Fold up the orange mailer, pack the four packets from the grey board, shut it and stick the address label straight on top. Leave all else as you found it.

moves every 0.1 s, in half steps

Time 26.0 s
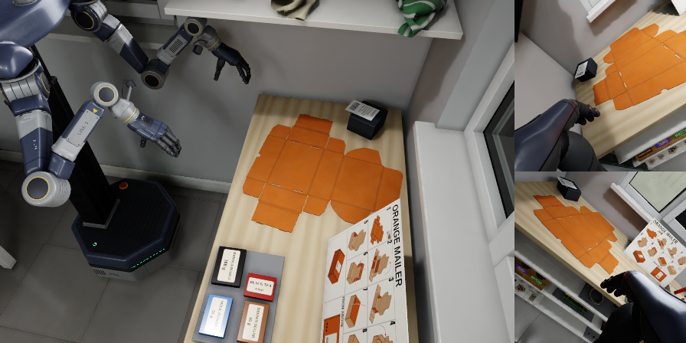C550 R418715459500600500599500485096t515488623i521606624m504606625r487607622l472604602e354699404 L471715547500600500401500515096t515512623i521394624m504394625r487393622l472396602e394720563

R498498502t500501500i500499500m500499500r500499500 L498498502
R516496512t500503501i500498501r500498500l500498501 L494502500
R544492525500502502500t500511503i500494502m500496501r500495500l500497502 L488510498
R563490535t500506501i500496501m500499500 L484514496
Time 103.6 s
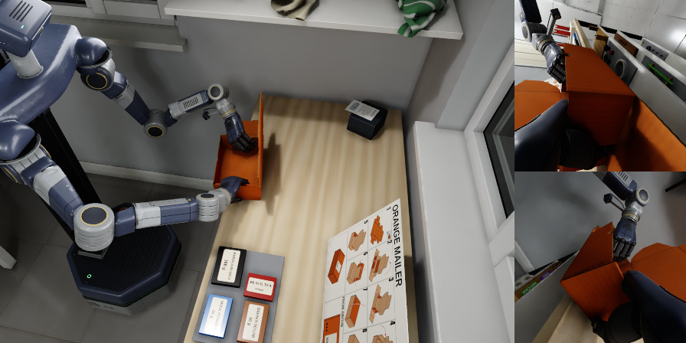C550 R479762445544587522500476597007t513538622i520559624m504561624r488561621l473565609e396699375 L486762502564576490511503599000t515459624i521445626m504446624r487448621l473446609e393757531

R502524506486500502500t504515495i500494498m500498499 Lt502481492i499511495m501503499r501502499l500501500
R508516510478504508500t504516494m500497499 Lt502485494i500509496
R512510512474506512500t504516494i500493498m500496499 L502518504502496502500t501495499i500503499m500501500r499500500l500500499
R514504514474506514500t504516494 L500510506502494504500t500502500i500499500m499498500r499498500l500498500
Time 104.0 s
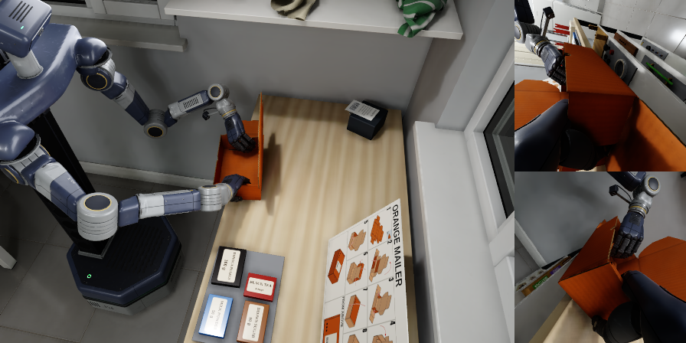C550 R480762444538592509504488599005t514539622i521558624m504560624r488561621l473565609e400691380 L486762502563577492510503599000t515459624i521445625m504446624r488448621l473447609e393757531

R514506512480504514500i500492497 L498504506502492506500t500503500i500497500m499497500r499497500l500496500
R510510508488504516500 L496496504500490506500t500501500i500499500m500499500r500499500l500498501
R504516504494502520500i499493498 L494488504500492506500t500501500i501498501m500498500r500498500l500498500
R500522500498500520500 L494480504500492504500t500505500i500495500m500495500r500494500l500495500
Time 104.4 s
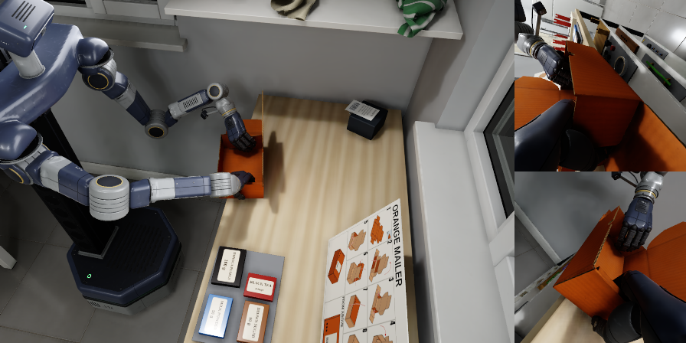C550 R482762446526596500507499600004t514539622i521558624m504560624r488561621l473565609e405686389 L485761503560580496503503600003t515462624i521443625m504444624r487446621l473444609e394757531

R498522500500500514500 L496470502502494502500t500510500i500492500m500492501r500488500l500493500
L496462500502498502500t500505500i500496500m500497501r500493500l499493500
L494452500500500506500t500508500i500493500m500493501r501491500l499490500
L490442502500500510500t500504500i500496500m500496500r501496500l499493500
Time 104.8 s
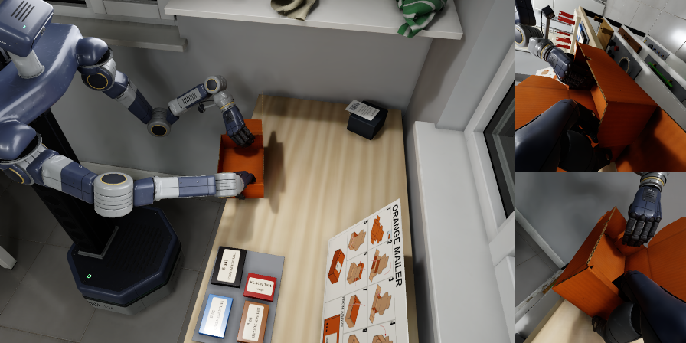C550 R482762446521598501507498600004t513539622i520557624m504560624r488561621l473565609e406687391 L484752503558582498501502600017t515469624i521437625m504438625r487436621l473436609e398755532

L486432504498498516500t500507500i500494500m500493500r500493500l500492500
L484432508494494522500t500503500i500497500m500497500r500497500l500497500
L482456518486488518500t500506500i500495500m500494500r500495500l500495500
L478484526480482514500
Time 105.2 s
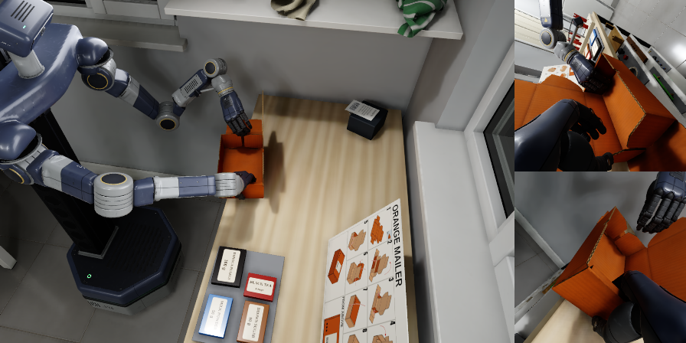C550 R482763446521598501507498600004t513539622i520557624m504560624r488561621l473565609e406687391 L480739505547588496495507600029t515475624i521431625m504431625r487430621l473428609e406749533

L476496530476480512500t500506500i500494500m500494500r500494500l500494500
L478496528476480510500r500496500l500496500
L478496528478478510500t500506500i500495500m500495500r500495500l500495500
L478496528478478510500
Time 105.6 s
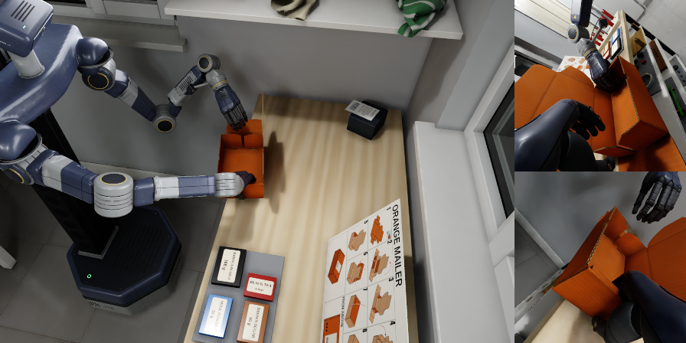C550 R482762446521598500507498600004t513539622i520557624m504560624r488561621l473565609e406687391 L474738511541590487478524595041t515481624i521425625m504425625r488424621l473422609e401752533

L478496528478480510500t500506500i500495500m500495500r500495500l500495500
L478496528478480510500t500503500
L476496528476480510500t500505500i500494500m500495500r500494500l500495500
L478496526478480510500i500496500l500496500
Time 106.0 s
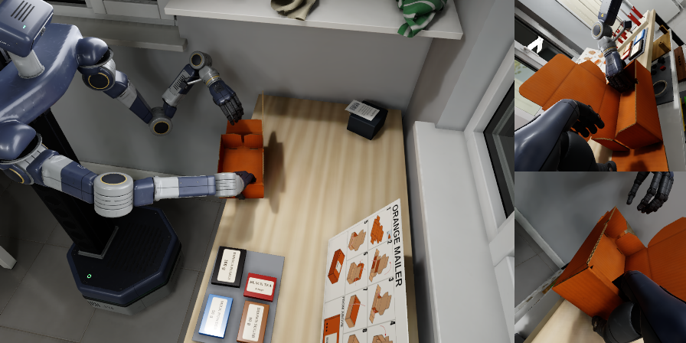C550 R482762446521598501507498600004t513539622i520557624m504560624r488561621l473565609e406687391 L469737517537590476461538584052t514486624i521420625m504420625r488419621l473417609e396756533

L488500516488488506500
hold
hold
L500500500500500500500
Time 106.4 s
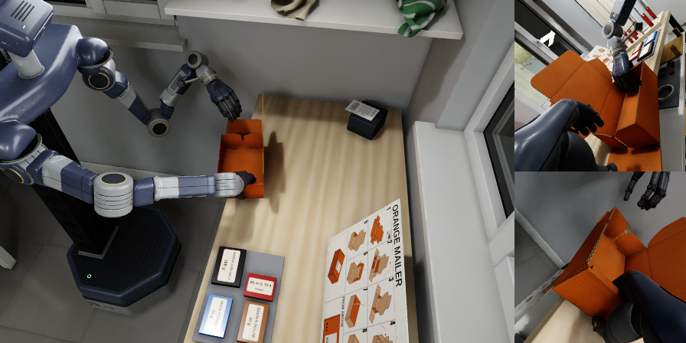C550 R482762446521598501507498600004t513539622i520557624m504560624r488561621l473565609e406687391 L467737519536589473456542579057t514489624i521417625m503418625r488416621l473414609e394757533

L498502502498498500500t501503500i500497500m501497500r500498500l500498500
L486520518494492498500
L472538534488488496500t500503500i500497500m500497500r500497500l500498500
L466544540486486496500t500504500i500497500m500496500r500496500l500497499
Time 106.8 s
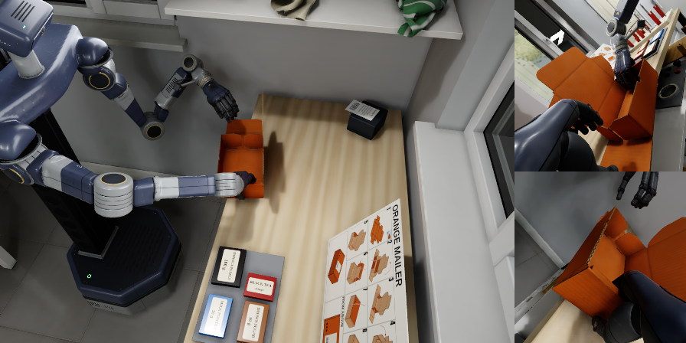C550 R482762446521598501507498600004t513539622i520557624m504560624r488561621l473565609e406687391 L463742524540587470451548573062t515492624i521414625m504415625r487414621l473412609e387760532

L466546542486484496500i500497500
L466546540486484496500t500505500i500496500m500495500r500495500l500496499
L466546540484484496500t500503500m500497500r500497500
L466546540484484496500t500505500i500495500m500495500r500495500l500496499
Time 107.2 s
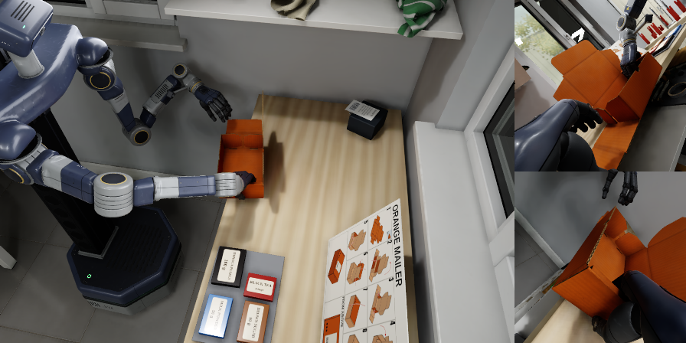C550 R482762446521598500507498600004t513539622i520557624m504560624r488561621l473565609e406688391 L455752533547581466445557560071t515496624i521410625m504410625r487409621l473407608e372764528

L466548540486484496500t500503500i500497500m500497500r500498500l500498499
L466548540486484496500t500506500i500495500m500495500r500495500l500496498
L466546540486484496500t500503500i500497500m500497500r500497500l500497499
L468546540486484496500t500505500i500495500m500495500r500495500l499494497
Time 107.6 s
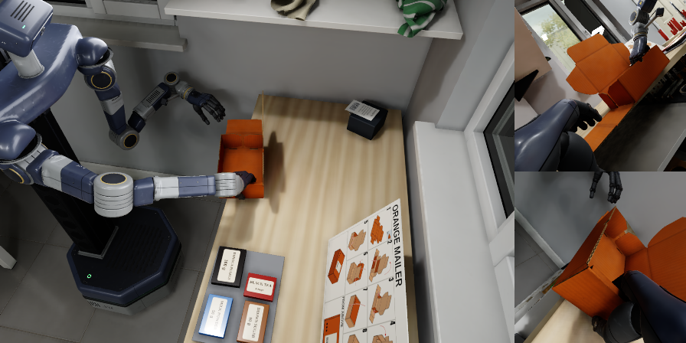C550 R482762446521598500507498600004t513539622i520557624m504560624r488561621l473565609e406688391 L448762542554576464440565546082t515502624i521405626m504405625r487404621l473405607e360766523

L472552536486486498500
L484572528492492500500r500497500
L500584518
L520568510
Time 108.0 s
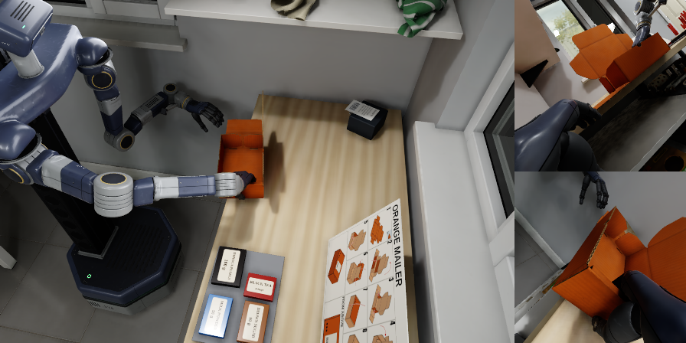C550 R482762446521598500507498600004t513539622i520557624m504560624r488561621l473565609e406688391 L446778547557573462439568540088t515505624i521402625m504402625r487401621l472401605e356765521

L538542508
L550518504
L550502500
L530498500
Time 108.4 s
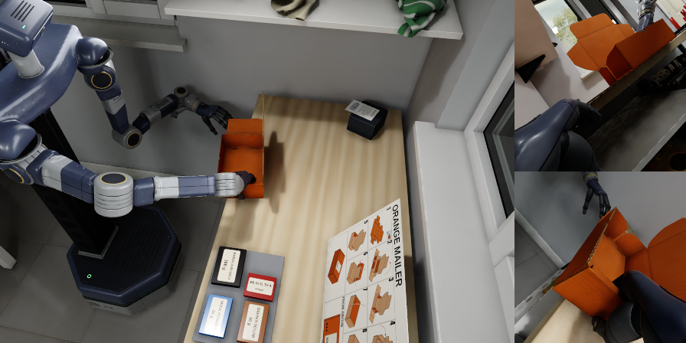C550 R482762446521598501507498600004t513539622i520557624m504560624r488561621l473565609e406688391 L456782548557573462439568540088t515505624i521402625m504402625r487401621l472401605e363765524

hold
hold
L500500498m500499500
hold
L504486500500498498500
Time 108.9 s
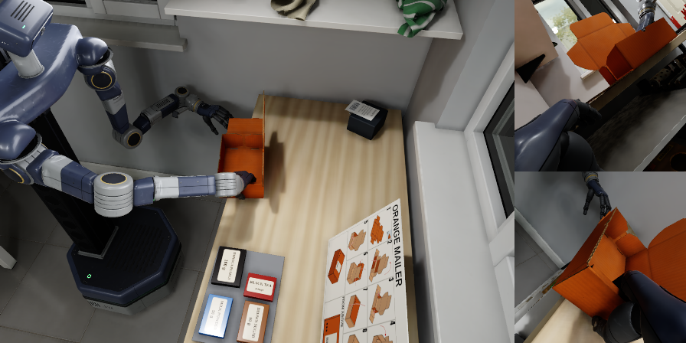C550 R482762446521598501507498600004t513539622i520558624m504560624r488561621l473565609e406688391 L456782548557573463438568540088t515505624i521402625m504402625r487401621l472401605e363765524

L510460500
L512440498
L514432496m499499501
L512428490500502502500
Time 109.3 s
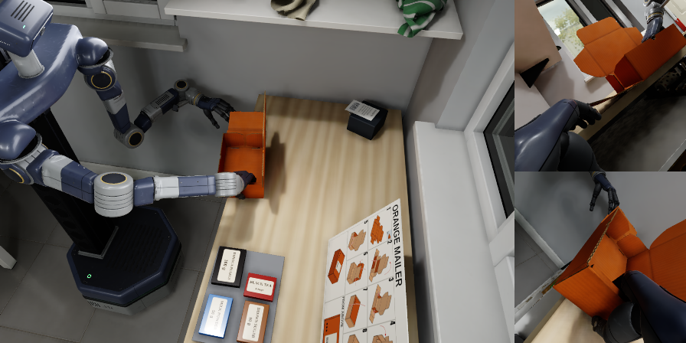C550 R482762446521598501507498600004t513539622i520558624m504559624r488561621l473565609e406688391 L459770548558573463439568540088t515505624i521402625m504402625r487401621l472401605e365765525

R496522496 L510422480502502504500
L508422468
L506428454500494502500m500499499
L509432446502498504500
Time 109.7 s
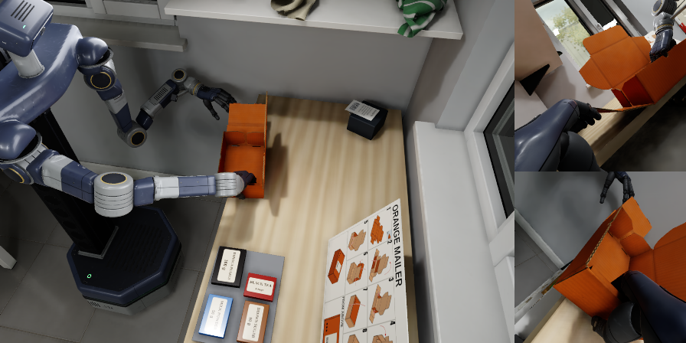C550 R482762446521598501507498600005t514539623i520558624m504559624r488561621l473565609e406688391 L461753541556575465437567539088t515505624i521402626m503401626r487401621l472401605e367765526

L513436440506510508500
L516450450508520510500i500498500
L518472472508528508500
L518484486508532506500m500501500
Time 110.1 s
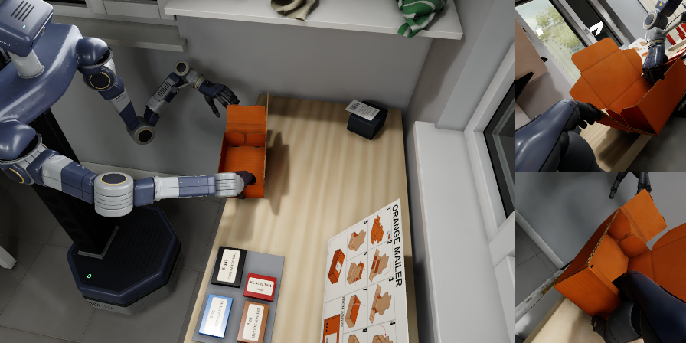C550 R482762446521598501507497600004t514539622i520558624m504559624r488561621l473565609e406688391 L464743531546580462439560551088t515505624i521402626m504401625r487401621l472401605e378763529

L516488492510534506500i501498499
L516488492510534506500
L516488492508534508500
L516488492510532508500
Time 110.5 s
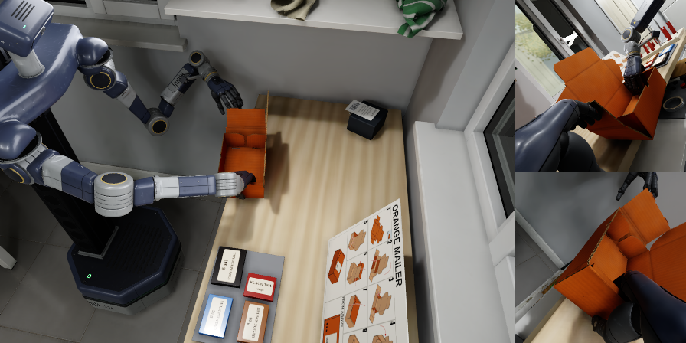C550 R482762446521598501507498600004t513539622i520558624m504559624r488561621l473565609e406688391 L467740529531585457452553570088t515505624i521402625m504402625r487401621l472401605e393757536

L518488490510532506500i500497499e550464534
L518486486510534506500e544462538
L520486478510532506500e542460536
L526490462512532504500e540458530
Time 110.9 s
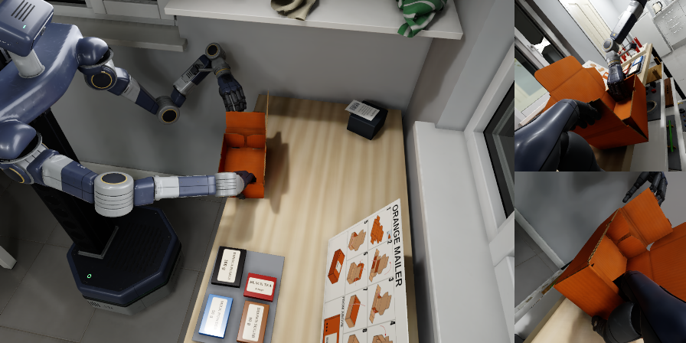C550 R482762446521598501507498600004t513539622i520558624m504559624r488561621l473565609e406687391 L470738526516589458469545584088t515505624i521401625m504402625r487401621l472401605e403748544

L532494446514532504500e540456526
L535498438512530504500i500499500r500501500e540454522
L535506438510526502500e538456514
L530510452508518500500t500496501i500503501m500501500r500503500l500502502
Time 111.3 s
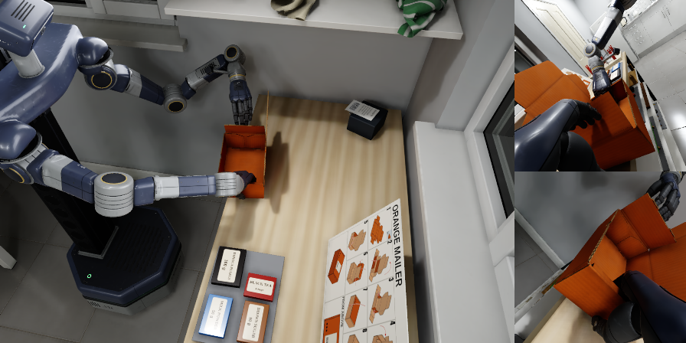C550 R482762446521598501507498600004t513539622i520558624m504560624r488561621l473565609e406687391 L478738514504593464489536593087t515505624i521403625m504402625r487401621l472401605e412738549

L520512474504508500500t500490501i500505501m500502500
L514512486t501482501i499509501m500505500r500505500l500504502
L512512490500500498500t501471500i499515501m500508500
L510512492t501474498i499515500m500509500r500506500l500505502
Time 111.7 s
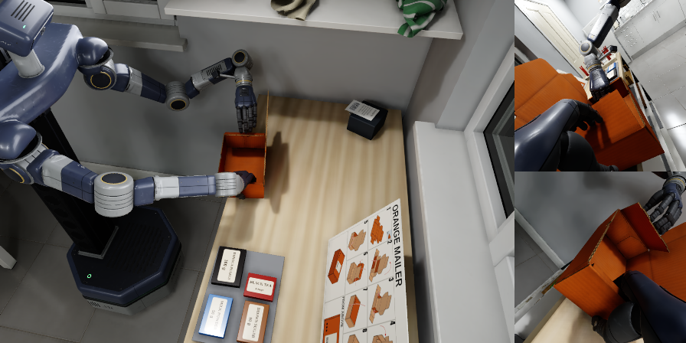C550 R482762446521598501507498600004t513539622i520558624m504560624r488561621l473565609e406687391 L481740510502594465493535594064t516487625i521411626m504406625r487406621l472405607e415735547

L510514492t501476495i500517498m500511499r500504500
L508518496t499516499i500497499m500503500r500505500l500505502
L506520502i500491499
L504522504t499521502i500490500m500500501r500504500l500504501
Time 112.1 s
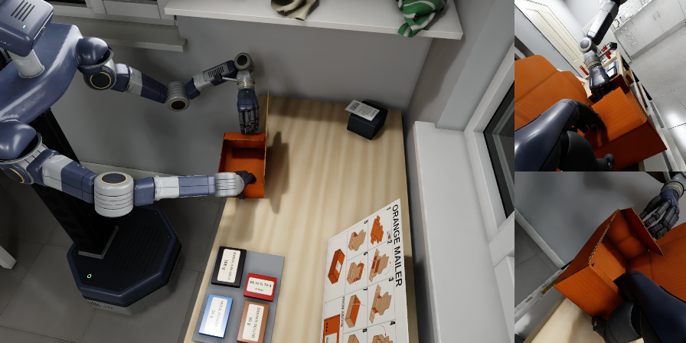C550 R482762446521598501507498600004t513539622i520558624m504560624r488561621l473565609e406687391 L483743510503594465494535594053t515484624i521419625m504414625r487411621l472410609e415735547

L504524500i500493499
L504520498i500496500
L502512500i500499500
Li500502501
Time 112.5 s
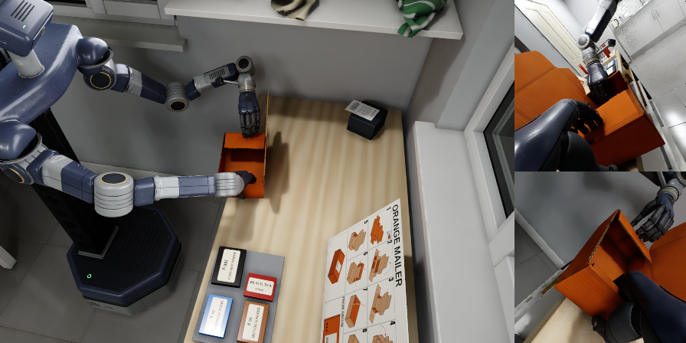C550 R482762446521598501507498600004t513540622i520558624m504560624r488561621l473565609e406688391 L484746510503594465494535593064t515491625i521412625m504413625r487414621l472413609e415736547

Lm500503500
hold
L500510500t500498500i500501500m500501500r500501500
L500522498t500493500i500503500m500502500
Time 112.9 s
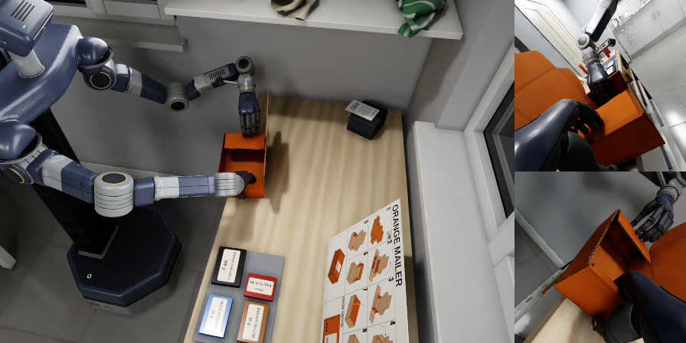C550 R482762446521598501507498600004t513540622i520558624m504560624r488561621l473565609e406688391 L484746510503594465494535594062t515491625i521414626m505413625r487414621l472413609e415736547

L500526492502500502500t501486499i500507500m500504500r500502500l500502500
L500522484506500502500t501481498i500510500m500506500r500505500l500505500
L498514476508500502500t500491499i500505500m500503500l500504500
L498512466510500502500t499508500i500501500m499504500
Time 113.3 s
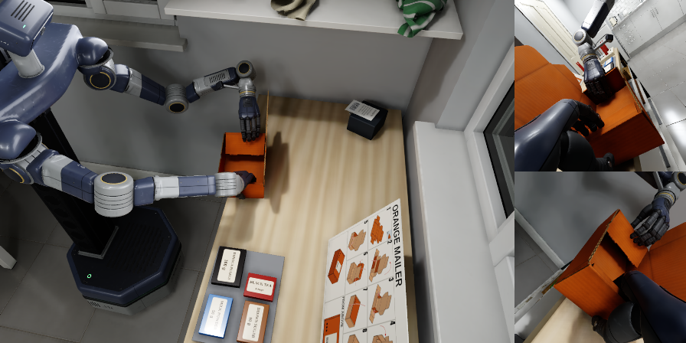C550 R482762446521598501507498600004t513540622i520558624m504560624r488561621l473565609e406688391 L484749507502595467494533594040t516474623i521421625m505417625r488418621l472417609e415737545

L498514468516500498500t499511501i500501500m499505500r500502500l500501500
L498518478524500492500m500504500l500501500
L498524488526500488500t500496500i500502500m501500500r500505500l500505500
L498524496524500486500t501490499i500503500m500499500
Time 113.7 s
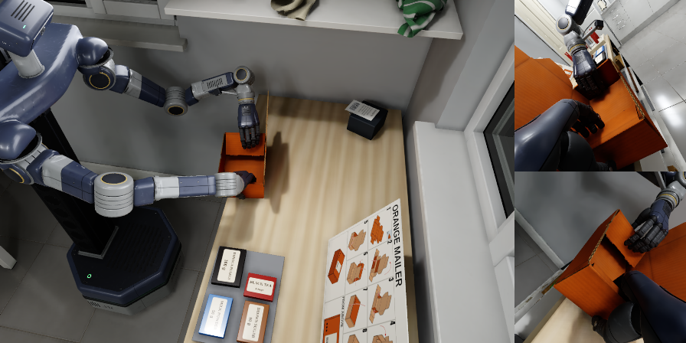C550 R482762446521598501507498600004t513540622i520558624m504560624r488561621l473565609e406687391 L484753502507598482495518598049t515484624i521421625m504420625r488421621l473419609e414738543

L498522502522500486500
L500518504518500486500i500504500m500501500l500502500
L500518502514500486500t500496500i500504500m500502500r500502500l500502500
L500516504510500488500i500505500
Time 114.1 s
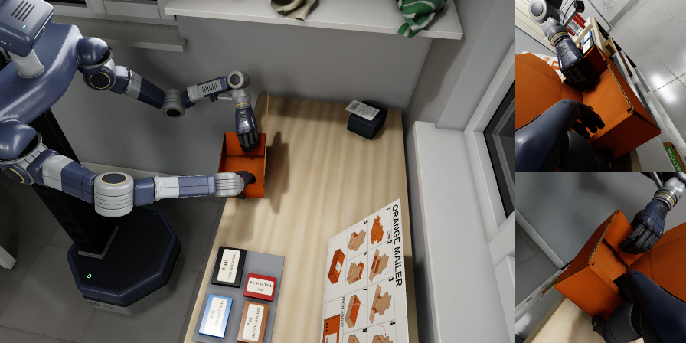C550 R482762446521598501507498600004t513540622i520558624m504560624r488561621l473565609e406687391 L484757503518598496497505600040t516476623i521423625m504420625r488424621l473423609e412741543

L500514504508500490500m500502500r500502500l500502500
L502514504508500490500t500496500m500502500r500502500l500502500
L502512506506500490500i500503500m500503500r500503500l500503500
L502510508500502492500t500496500i500504500
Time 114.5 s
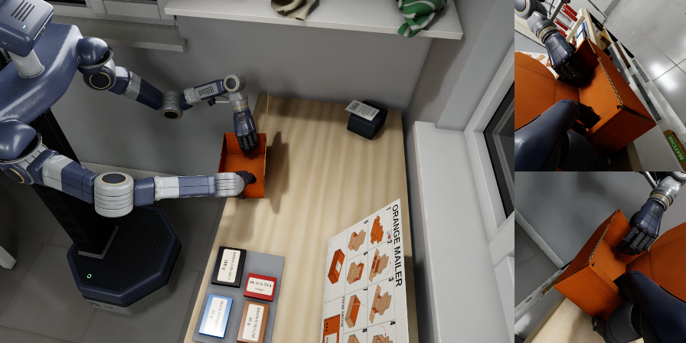C550 R482762446521598501507498600004t513540622i520558624m504560624r488561621l473565609e406687391 L485760504525597501497500600033t516472624i521426626m504422625r488427621l473425609e409744543

L504508506496502494500t500496499i500504499m500503500r500503500l500503500
L506506506494502496500t500495499i500505499m500503500r500503500
L506508508494502496500t500494499i500506499m500503500r500501500l500503500
L506508508494502494500t500494499i499507499m500503500r500501500
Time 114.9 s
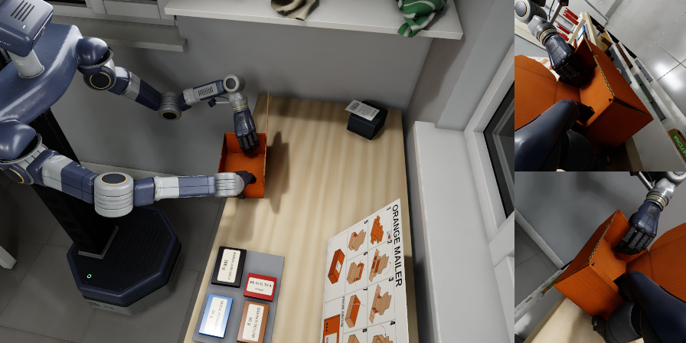C550 R482762446521598501507498600004t513540622i520558624m504560624r488561621l473565609e406688391 L486761505529596496500504600027t516468623i521427625m504426625r488428622l473428609e407745544

L506508508494502494500t500494499i499508499r500502500
L506506508492502496500t500494498i499510498m500503499
L504506508490502496500t500493498m500504499r500503499
L504504508488502496500t501492498i500511498m500505499r500504499l500501500
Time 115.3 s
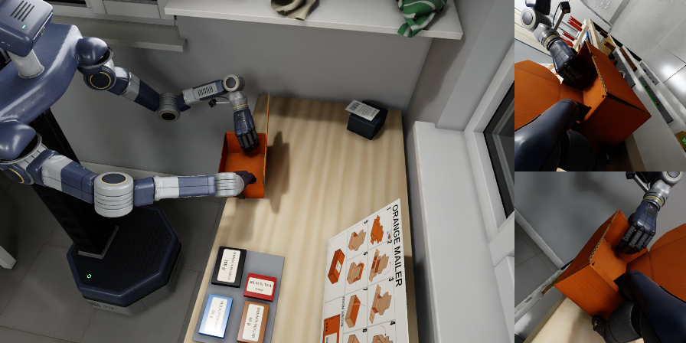C550 R482762446521598501507498600004t514540622i520559624m504560624r488561621l473565609e406688391 L486761505533594489503511599024t516466623i521427625m504427625r488428622l473430609e406746544

L502502506486504496500t501491497i500511498
L502500506480506498500t501490497i499512498
L502500506482504500500t501489497i499513498m500505499l500501500
Lt501488496i499514497m500505498r500504499
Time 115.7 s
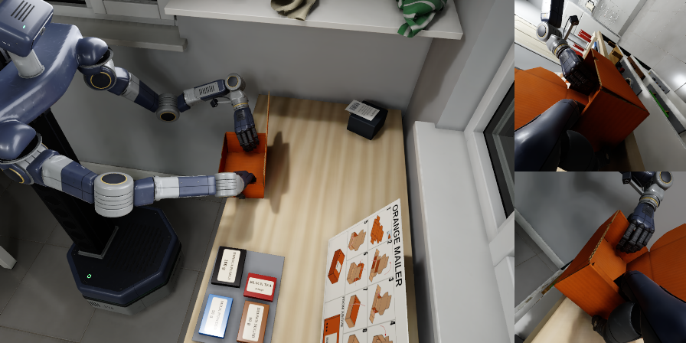C550 R482762446521598501507498600004t514540622i520559624m504560624r488561621l473565609e406688391 L486761505533591476507523597023t516465622i521428626m504428625r487429622l473430609e404747544

Lt501487496i499515497m500506498
L502498502498500500500t501486495i499515496r500505499
hold
Lt502484495i499516496m500506498r501505499l500502500
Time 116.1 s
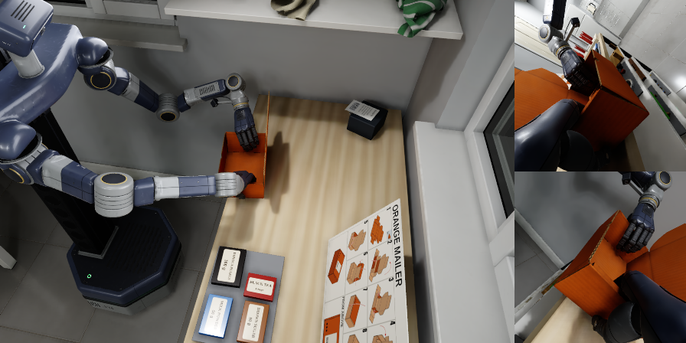C550 R482762446521598501507498600004t514540622i520559624m504560624r488561621l473565609e406688391 L486761506533591475507524597020t516465622i521430625m504429625r487430622l473430609e405747544

Lt502483494r501505499
hold
Lt502482493i500515496m500506499r500505499l500503500
Lt502481493i500515496
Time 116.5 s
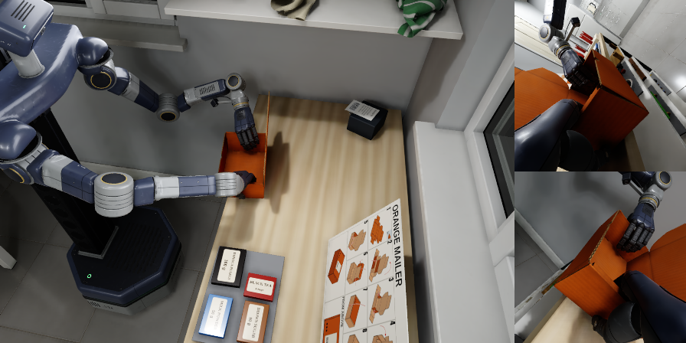C550 R482762446521598501507498600004t514540622i520558624m504560624r488561621l473565609e406687391 L486761506533591475507524597016t516463622i521433625m504431624r488432621l472431609e405747544

Lt502479492r500505499
Lt502478490i499515495m501505498l500503499
Lt502476490i499515495m501506498r500505499l500504499
L500500498t502476489i499516495
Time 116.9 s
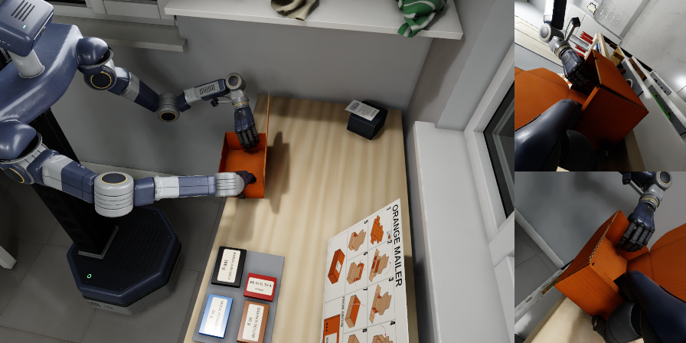C550 R482762446521598501507498600004t514540622i520558624m504560624r488561621l473565609e406687391 L486761506534591475507524597012t516462622i521436625m504434624r487434621l472433609e405747544

L504500498496502500500t502475489m500505499r501505499l501503500
L510498498490508500500t502475488m500504499r501505499l501503500
L510496498488512500500i499512496l501504500
L506496498490508500500t502474488
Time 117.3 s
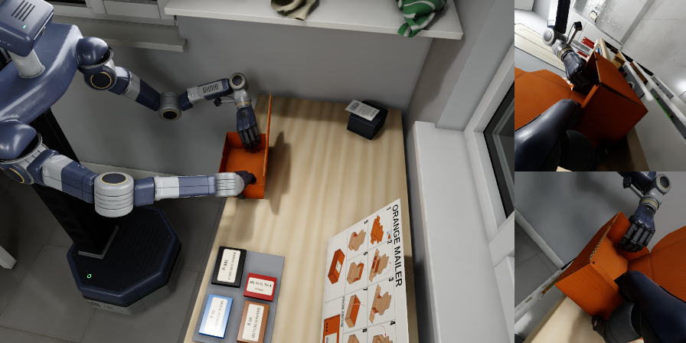C550 R482762446521598501507498600004t514540622i520559624m504560624r488561621l473565609e406687391 L488761506532590470512528595007t516461622i521440624m504438623r488437621l473434609e407745545

L500496498494502500500r500504499
Lt502473487
Lm500501500l501504499
Li499508497m500503499
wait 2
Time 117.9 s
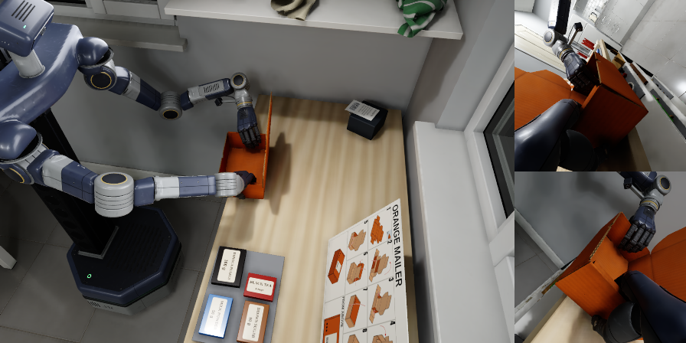C550 R482762446521598501507498600004t514540622i520559624m504560624r488561621l473565609e406687391 L488761506532590470512528595005t516461623i521442623m505440623r488438621l473435609e407745545

L498494500488504500500
L498494500484506500500
L500494502486504500500
L498494502
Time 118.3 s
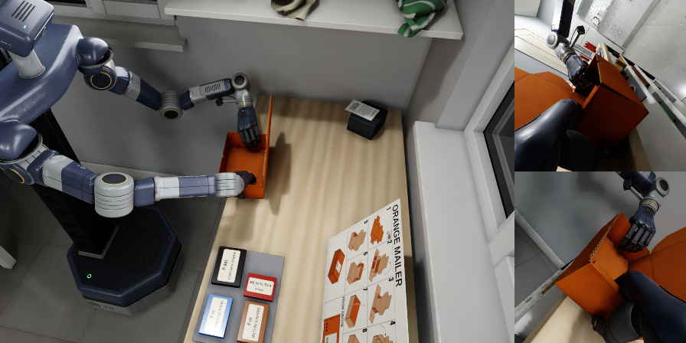C550 R482762446521598501507497600004t514540622i520559624m504560624r488561621l473565609e406687391 L489761506531589467513531594006t516462623i520442623m505440623r488439621l473435609e408744545

L498494502
hold
hold
L496502500494502494500t501477490i500503499m500499500r500501500l500502500
L496510500498500490500t501482493i500501501m500498501
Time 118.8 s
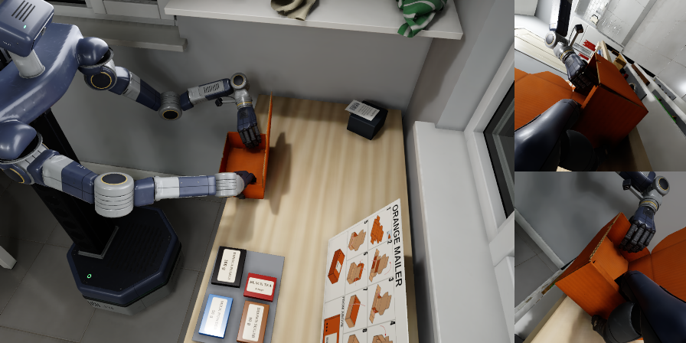C550 R482762446521598501507498600004t514540622i520559624m504560624r488561621l473565609e406687391 L489761506534589469513529595006t516462623i520442623m504439623r488438621l473435609e407745544

L496518500498500490500t500486495i501499501m500497501r499500500
L496526498500500488500t500489496i501499501r500501500e480516502
L494532498504500488500t499491497
L494536498504498490500t499493498
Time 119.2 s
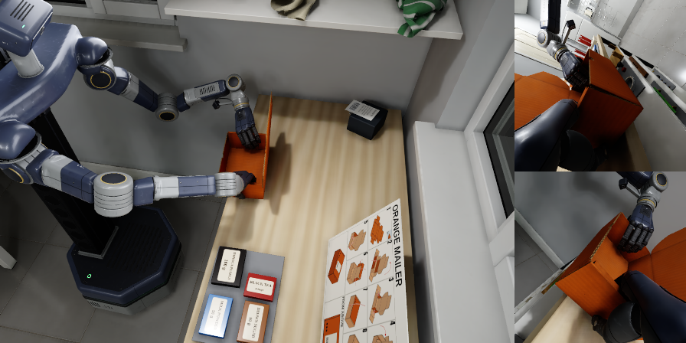C550 R482762446522598501507498600004t514540622i520559624m504560624r488561621l473565609e406688391 L489762506542587473512524596007t515460622i521439625m504437624r488437622l472434610e404747545

L496536496502500494500t501493498i499503498m500499500l501502500
Li499503499
Lt502494498
Li500502500
Lt502495499
hold
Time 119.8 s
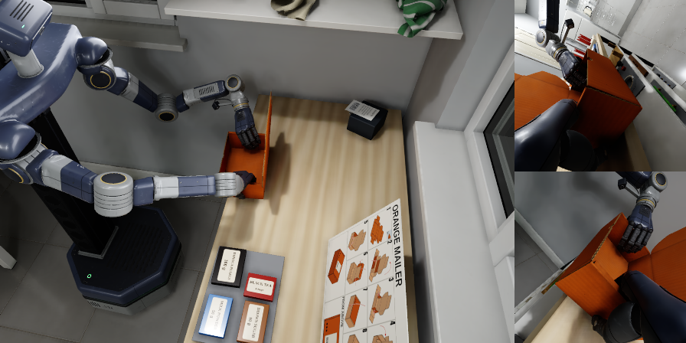C550 R482762446521598501507498600004t514540622i520559624m504560624r488561621l473565609e406688391 L489762506542587473512524596008t515461623i521441624m504436624r488438622l472434610e403748545

Lm500499501
Li500501499
Rt503514495r500499500 Lt502493498i500502499
R504518500496502500500t503512495i501494498m500498499 L500526496504500498500t502492497m500501499
R510512504496504498500t503511496 L502520496508500500500
R516508506498506498500t502510496i500496498 L506514496510500500500t502491497i500503499
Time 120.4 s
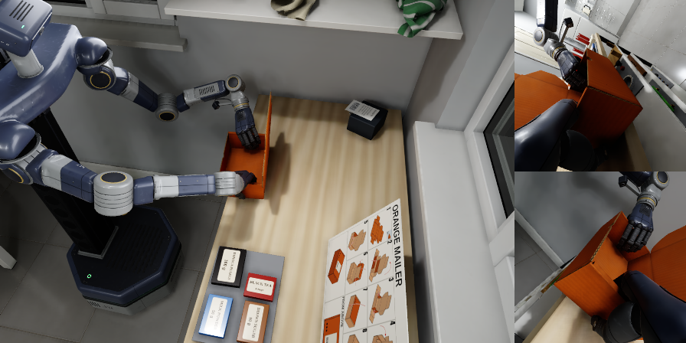C550 R483762447522597499509499600005t515539622i521558624m504559624r488560621l473565609e407687392 L489762506541588475512521597008t515461622i521441624m504436624r488438622l472435610e404747545

R518504508498506496500i500497499m500499500 L508508494510500502500m500501500l501502499
R510500508502504492500t502510497 L508502494510498504500
R502496506506500486500i500499500m501500500 L504496494510498504500
R494494502510496480500l499500500 L502490492510498504500
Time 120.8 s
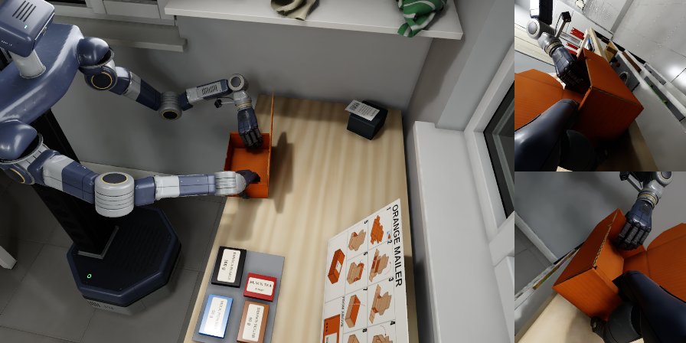C550 R486762447528596500512496599006t514537623i521558624m504559624r488560621l473565609e406687390 L491762506538591482511515598008t515462623i521441624m504437624r488439621l473437609e407745545

R490494498512496476500t502512496 L502488492510500504500
R496496498510498484500m499499500 L506492492t501490497
R504498498i500497500 L510500490
R514500496500502500500l500499500 L518502488500502502500
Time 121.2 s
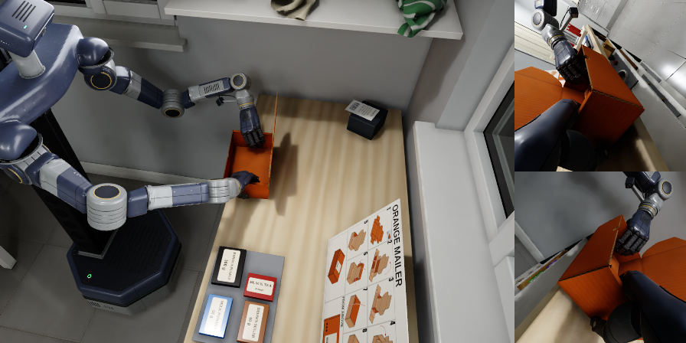C550 R486761446538592507509489599006t515538623i521558624m504560624r488560621l472565609e403690384 L493760506537592486510511599007t515462623i521441624m504437624r488439621l473437609e410742545

R520500496500504500500 L528502488500504502500
R524498494500504500500 L534502484500506500500
R528498490500506498500 L538502482500506500500
R528500490500506498500 L540500480500506500500
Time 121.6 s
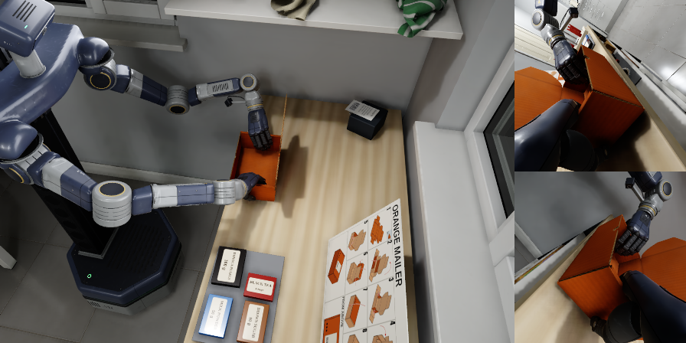C550 R492761444539592505513489599006t515538623i521558625m504559625r488560621l472564609e404692387 L501760503535592484514511598007t515462623i521441624m504437624r488439621l473437609e417735543

R528500492500506500500 L538500482500506498500
R526498492m501499499 L534500484500506498500
R522498494500504500500 L530502484502506500500
R516498496t501511496 L520500486
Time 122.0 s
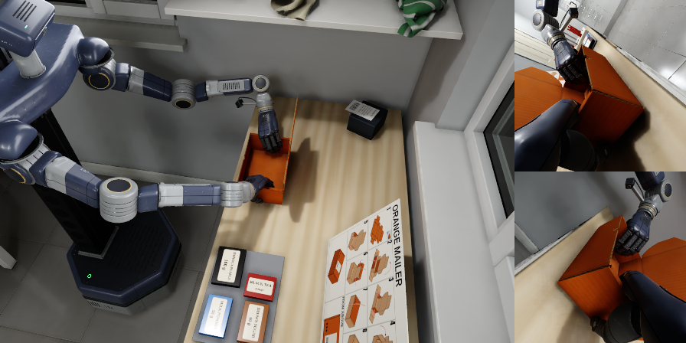C550 R499761442538592503517489598006t515538623i521558625m504559624r488560621l472564609e407694392 L510760500535592483518511598007t515462623i521441624m504437624r488439621l473437609e425725539

R508498498500502498500m500499500 L512500490500502500500t501489496
R502498502
hold
hold
